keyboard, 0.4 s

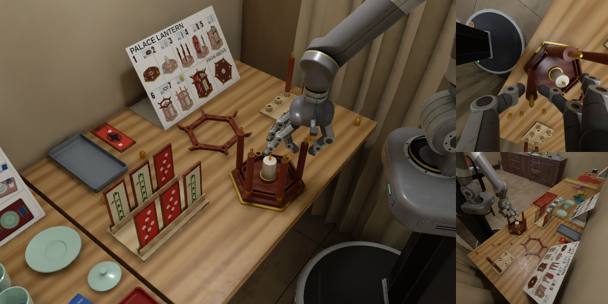R 224 798 852, -1 100 0, -99 -1 15, 24, tips 0 -25 176, 30 100 175, 0 22 178, -30 95 176. Base. Camera 969, 1 69 72, 100 -2 0

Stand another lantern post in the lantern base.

> z6 index 0 18 -13 middle 0 2 0 ring 0 20 -14
